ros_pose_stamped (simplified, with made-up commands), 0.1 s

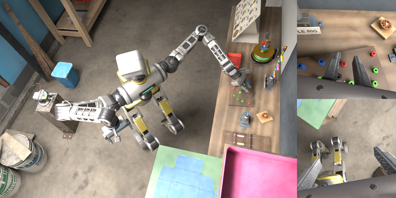R 298 -272 353, 0 0 -100, 0 -100 0, 110. L 397 562 63, 65 27 -71, 38 -93 0, 27. Base. Camera 863 -241 1388, -52 16 -84, 55 82 -19
right_pose: {position: {x: 0.2985, y: -0.2719, z: 0.3534}, orientation: {x: -1.000, y: 0.000, z: 0.000, w: 0.000}}
right_gripper: {position: 0.1100}
left_pose: {position: {x: 0.3974, y: 0.5617, z: 0.0627}, orientation: {x: -0.907, y: -0.177, z: -0.374, w: 0.074}}
left_gripper: {position: 0.0265}
base: {forward: 0.0000, left: 0.0000, turn_left: 0.000}

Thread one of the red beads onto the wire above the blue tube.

left_pose: {position: {x: 0.3978, y: 0.5620, z: 0.0587}, orientation: {x: -0.908, y: -0.177, z: -0.373, w: 0.074}}
